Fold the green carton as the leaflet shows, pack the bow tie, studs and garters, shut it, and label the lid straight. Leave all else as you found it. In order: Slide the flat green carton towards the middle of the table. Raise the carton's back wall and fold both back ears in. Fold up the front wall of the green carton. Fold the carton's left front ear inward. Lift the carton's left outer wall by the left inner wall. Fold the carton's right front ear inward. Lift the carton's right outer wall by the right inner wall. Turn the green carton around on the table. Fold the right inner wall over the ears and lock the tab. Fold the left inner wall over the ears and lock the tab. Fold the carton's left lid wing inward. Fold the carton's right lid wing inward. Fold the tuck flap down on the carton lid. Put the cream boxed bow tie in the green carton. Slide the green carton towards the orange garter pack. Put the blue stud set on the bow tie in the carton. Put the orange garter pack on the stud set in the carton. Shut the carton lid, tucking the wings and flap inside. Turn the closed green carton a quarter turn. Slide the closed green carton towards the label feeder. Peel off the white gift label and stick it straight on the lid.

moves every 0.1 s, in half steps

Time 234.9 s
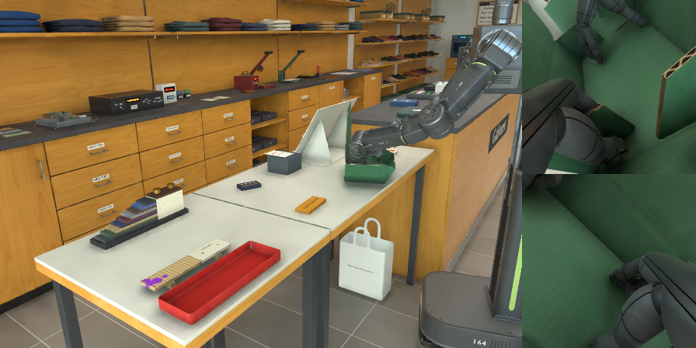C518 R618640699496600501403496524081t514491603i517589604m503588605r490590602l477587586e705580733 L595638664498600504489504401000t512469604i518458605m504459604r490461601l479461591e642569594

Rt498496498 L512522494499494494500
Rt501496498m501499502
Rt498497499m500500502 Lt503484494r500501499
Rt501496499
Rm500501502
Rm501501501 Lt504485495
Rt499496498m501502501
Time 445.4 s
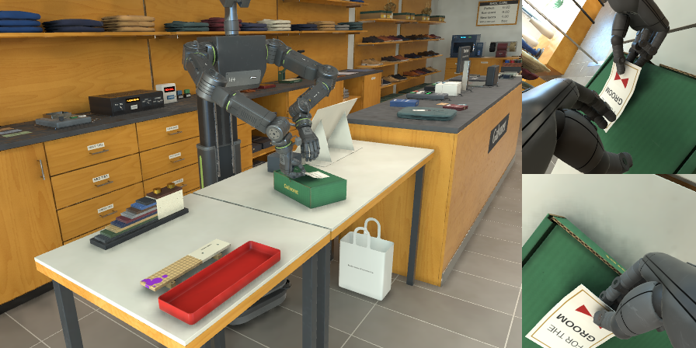C518 R533618619573554542450584479000t513532604i519540605m505541603r491536547l482535543e453538635 L539611647501600499474501596038t513486604i518436605m503435605r489435602l477433591e570543732

R499498504
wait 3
R499498502500496500500 L510504485
R499498502500494500500 L521510466
L529514452
L532514444e473496459
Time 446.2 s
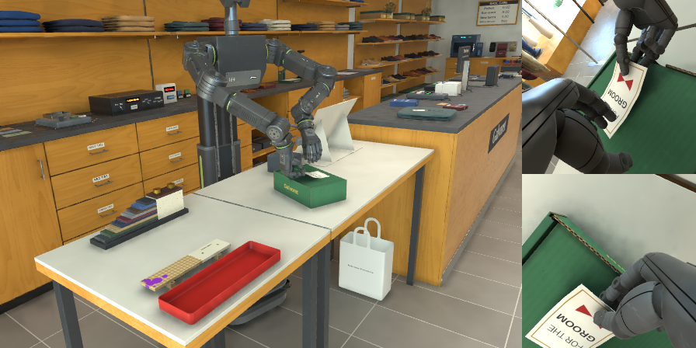C518 R533618619572554544451584478000t513532604i519540605m505541603r491536547l482535543e453538636 L542612643501600499474501597038t513486604i518436605m503435605r489435602l477433591e569543730

R500498503500498500500 L532514444
Ri499494498 L533514443
L532514444
L531516449
L524524463
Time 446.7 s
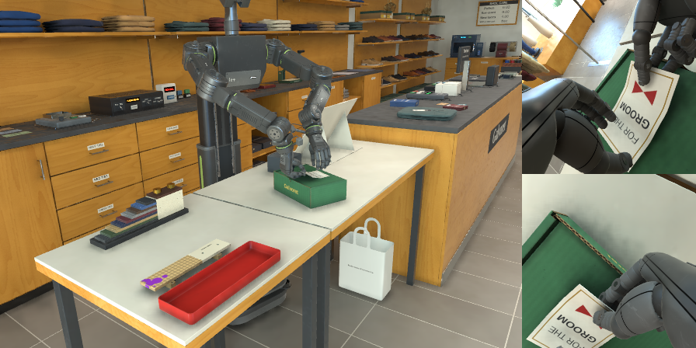C518 R533618619572554544451584477000t513531604i519540605m505540603r491536547l482535543e454538636 L549616632501600499474501597038t513486604i518436605m503435605r489435602l477433591e562543722

L514534480
L505534493
L502530501
L499518504
hold
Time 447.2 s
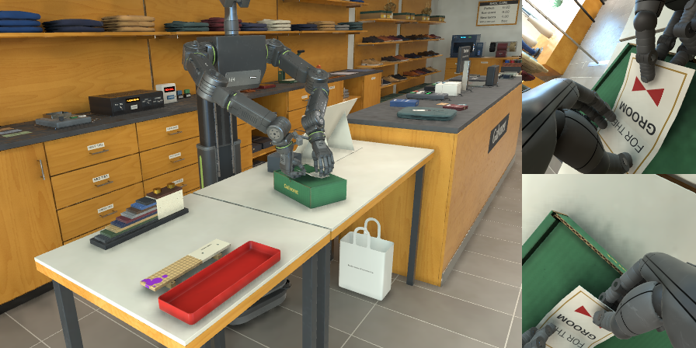C518 R533618619572554544451584477000t513531604i519539605m505541604r491536547l482535543e454538636 L550620629501600499474501597038t513486604i518436605m503435605r489435602l477433591e558545719

L499512504
Lt500501501
hold
hold
hold
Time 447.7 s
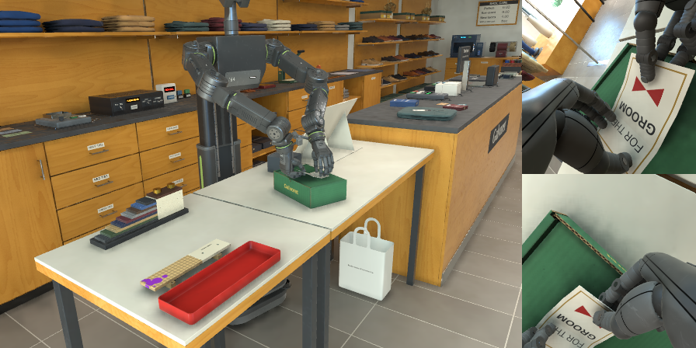C518 R533618619572554544451584477000t513531604i519539605m505540604r491536547l482535543e454538636 L550620629501600499474501597038t512485604i518436605m503435605r489435602l477433591e558545719

hold
R500498500
R501498498
hold
Lt500502501
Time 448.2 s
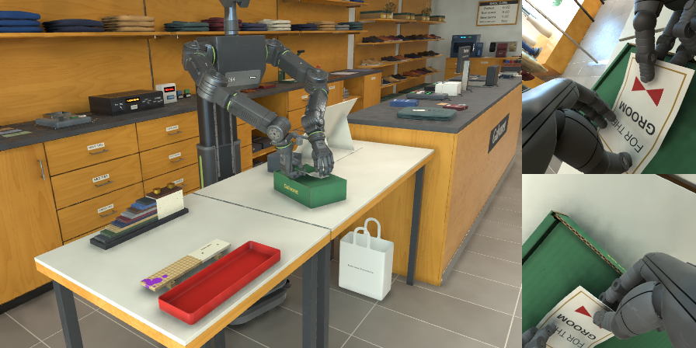C518 R533618619572554544451584477000t513531604i519539605m505540604r491536547l482535543e454539636 L550620629501600499474501597037t512485604i518436605m503435605r489435602l477433591e558545719

Ri499496498m499494496 Lm500501500
hold
hold
L500500500500500500500
hold
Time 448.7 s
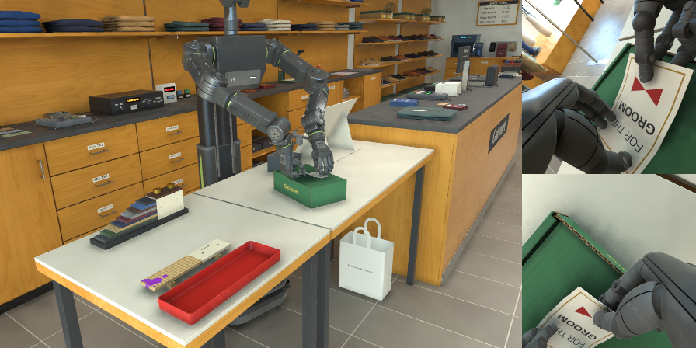C518 R533618619572554544451584477000t513531604i520539604m504540603r491536547l482535543e454539636 L550620629500600500474500597037t512485605i518436605m503436605r489435602l477433591e558545719

Lt501503500
hold
L499500504
Lm500499500
L498498503500500500500
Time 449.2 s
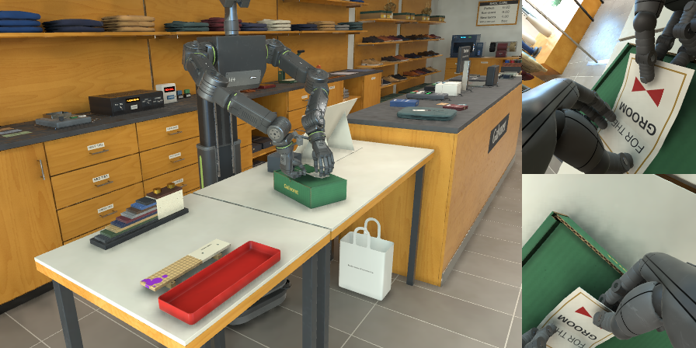C518 R534618619572554544451584477000t513531604i520538604m504540603r491536547l482535543e454538636 L550620628501600500474500597038t513486605i518436605m503436605r489435602l477433591e558545719

L499498502
Lt500501500
Rt502513495i499498499m500496497
Rt501508497m500497498 L499500504t499502500i500497500m500498500r500498500l500497500
R499496504t500501500i500499500m500499500 L498508506
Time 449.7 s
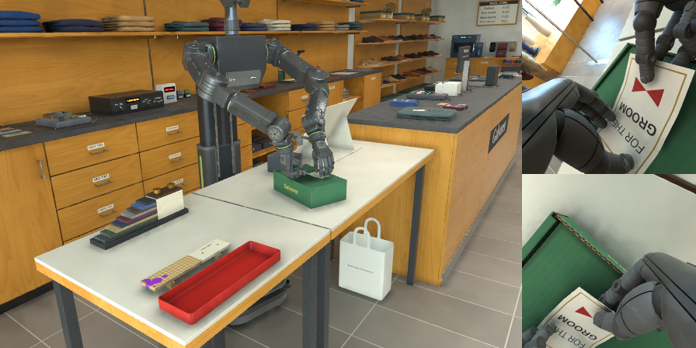C518 R534618619572554544451584477000t512530604i519538604m505540603r491536547l482535543e454538636 L550620628500600500474500597041t513488605i518434605m503435605r489434602l477432591e558545719

R501492506t500499500i500501500m500501500 L499512509t499501500m500498500
R501492506t500499500i500502501m500502500 L500514507m500498500
R504492505t500498500i500503501m500503500 Lt500502500
R504492505t500498500i500504501m500503500
Rt500493500i501511501m500508501r500500501l500499502 Lt500503500
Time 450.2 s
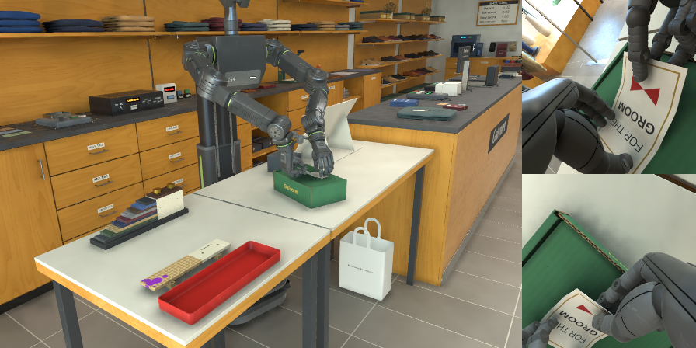C518 R534617619572554544451584477002t512527604i519540605m505544603r491536547l482535543e454538636 L550620629500600500474500597041t513487604i518433605m503433605r489433602l477430591e557545719

R502494504t500496500i500514500m500509502r500497503
Rt500498500i501518498m500508502r500498505l501498504 Lt500504501
Rt500501500i500516497m501505501r500499503l500500503
Ri500504500m501503501r500500502l500500503 Lm500499501
Ri500497501m501502500r500500502l500500502
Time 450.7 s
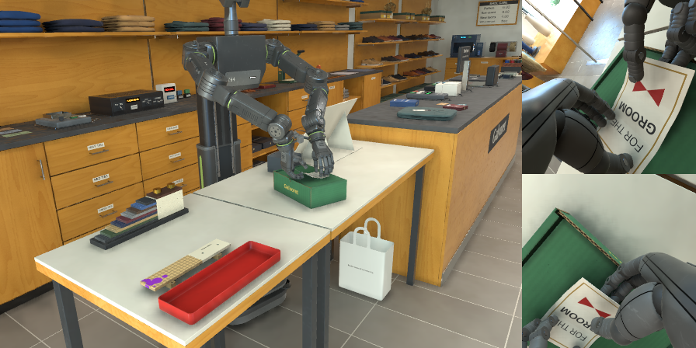C518 R534616620572554544451584477019t512525604i520559604m505553605r491534552l481534548e454537636 L550620629500600500474500597041t513487604i518433605m503433605r489433602l477430591e557545719

Ri500494502m500502500 Lt499505500
Ri500496501r500500502 Lm501498501
Rr500500502l501500501 Lt499506500
Ri500499500
Rr500500502 Lt499506501
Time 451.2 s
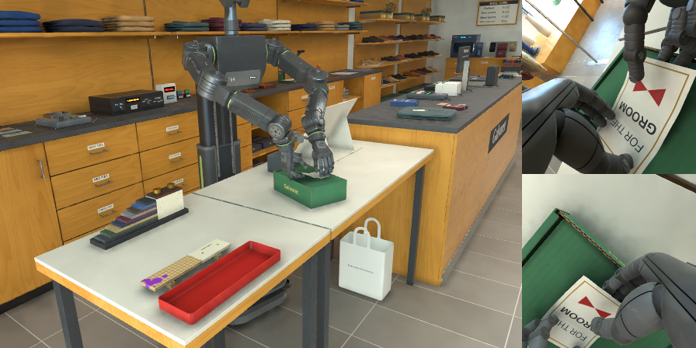C518 R534616620572554544451584477017t512525604i520554606m505555605r491534555l482533549e454537636 L550620628500600500474500597042t513487604i518433605m504433605r489433602l477430591e557545719

Rm500499500l500499501
Rt500498500i500502500m500502500
R498496499t500492500i500507500m500508500 Lt499507500
R494492498t500490500i500509500m500512500 Lm500498501
R489488495m500511500
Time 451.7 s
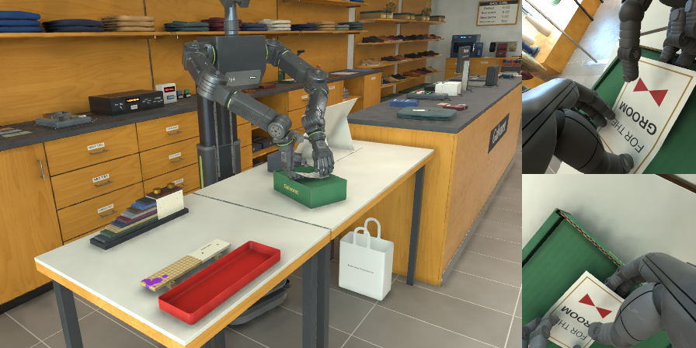C518 R534616620572554544451584477029t512519604i520560606m505561606r491534556l482533550e454537636 L550620628500600500474500597042t513487604i518433605m504433605r489433602l477430591e557545719

R484486491i500504500m500508499 Lt498508501m500497502
R475486487m500501500 Lm499497502
R467486481i500503499m500497500 L500512507
R462482478i500501499 L498504506t499506500m499498501
R462478478m500497500 L497494505t500497499i500502500m500501500
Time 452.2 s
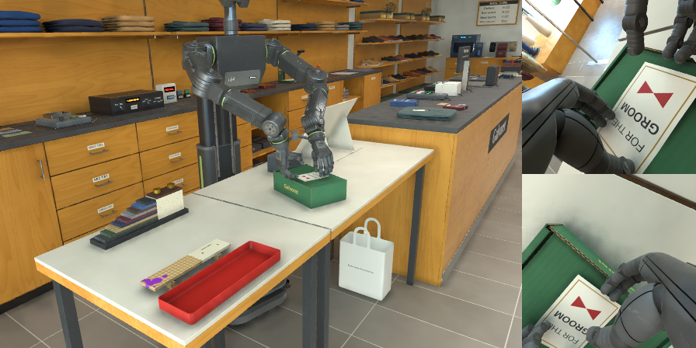C518 R530613617572554544451584477037t512515604i520564605m505565605r491534556l482533550e449535633 L550620629501600500474500597046t512491605i518433605m503433606r489433602l477430591e558545719

R456466476i500499500 L490490498t501491498i500505499m500503499
R444452475 L477486491t501489499i500505500
R429446479497500498500 L463486484t500499500i500498500m500499500
R413446485495498497500 L453490479m500498500
R402450490493498495500 L459500481
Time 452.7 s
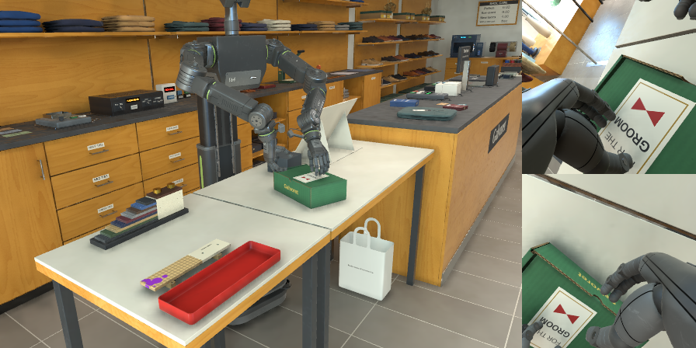C518 R516604612572554543452584476036t512515604i520563605m505564605r491534556l482533550e436529629 L545618626500600500474500597041t512487605i518434605m503433605r489433602l477430591e556545717

R398454492493498495500 L472512488t500502500
R422464496 L486520495
R454478499 L494522501
L499518504
hold
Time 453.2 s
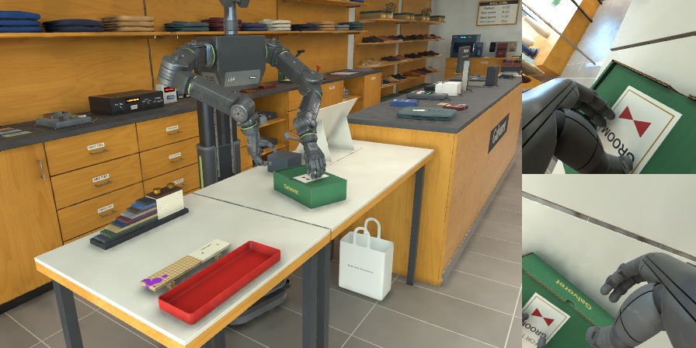C518 R504599611573554542453584473036t512515604i520563605m505564605r491534556l482533550e421524628 L542621624500600500474500597043t512488604i518433605m503433605r489433602l477430591e551547715

R499500502 L502504504
L499494502t501501500
L491488496
L478486489t502501500
L464486485t501500500
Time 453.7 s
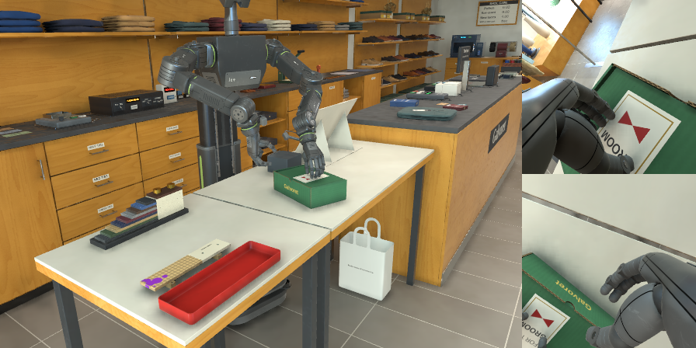C518 R504599610573554543453584474036t512515604i520563605m505564605r491534556l482533550e421524629 L541620623500600500474500597044t513489604i518433605m503433605r489433602l477430591e551547714

L455490481
L459500481
L472510488
L486518495
L494522501
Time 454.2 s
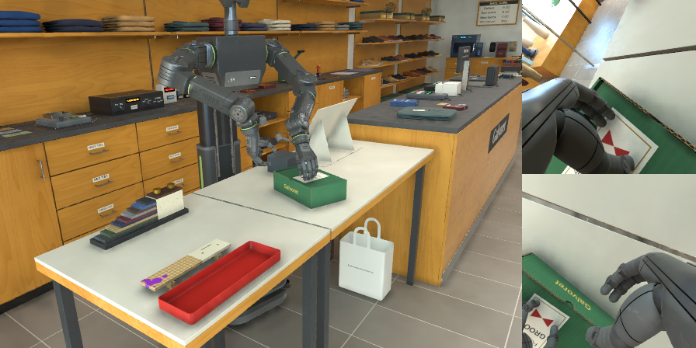C518 R504599610573554542453584474036t512515604i520563605m505564605r491534556l482533550e421524629 L534621619500600500474500597044t513489604i518433605m503433605r489433602l477430591e544548711

L498518503
L499512504t500499500
L499494504
L499472504t500499501m501500501
L496452519
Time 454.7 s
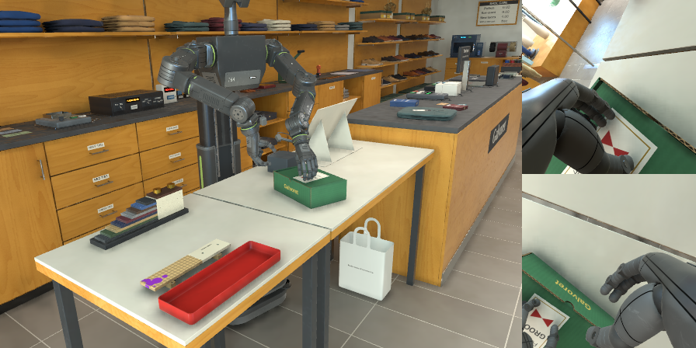C518 R504599610573554543453584474036t512515604i520563605m505564605r491534556l482533550e421524629 L534620619500600500474500596043t513488604i518433605m503433605r489433602l477430591e544548710

L492434543
L486428576e588468545
L480430601
L477432616
L475436622
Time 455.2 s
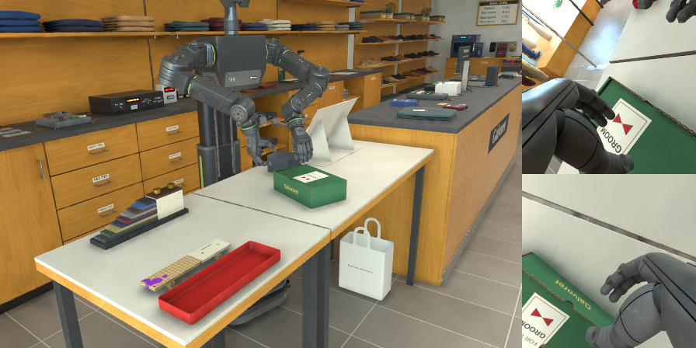C518 R504599611573554542453584474036t512515604i520563605m505564605r491534556l482533550e421524629 L531606635501600499474501596043t513488605i518433605m504433606r489433602l477430591e560543720

L475436622
L476438620e561474563
L482452595
L489470561
hold
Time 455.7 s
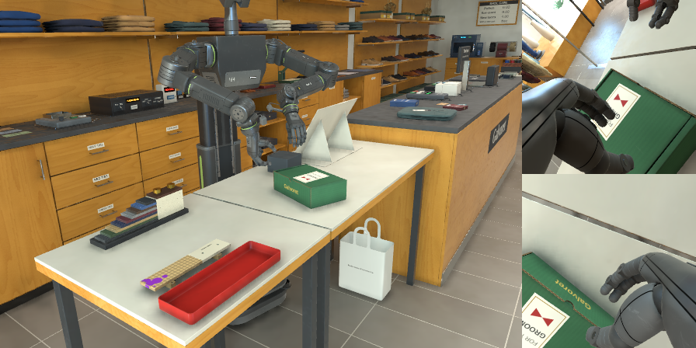C518 R504599611573554542453584474036t512515604i520563605m505564605r491534556l482533550e421524629 L527597653501600499474501596043t513488605i518433605m504433606r489433602l477430591e571539731

hold
hold
hold
hold
hold
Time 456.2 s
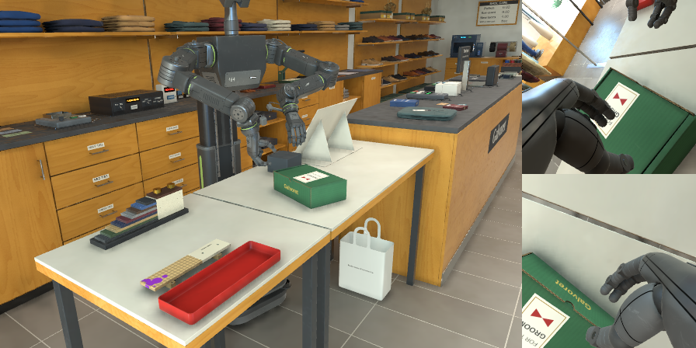C518 R504599611573554542453584474036t512515604i520563605m505564605r491534556l482533550e421524629 L527597653501600500474500597043t513488605i518433605m504433606r489433602l477430591e572538731

hold
hold
hold
hold
hold
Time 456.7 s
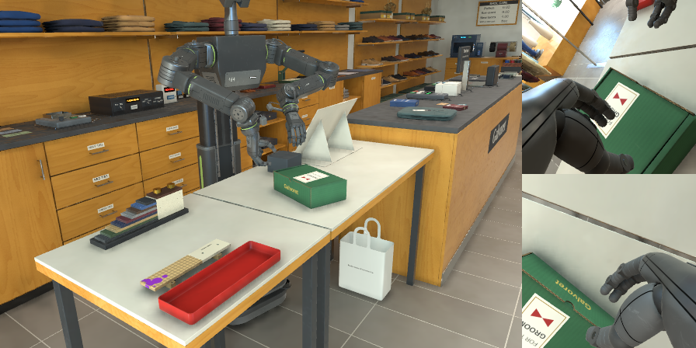C518 R504599611573554542453584474036t512515604i520563605m505564605r491534556l482533550e421524629 L527597653501600500474500597043t513488605i518433605m504433606r489433602l477430591e572538731

done
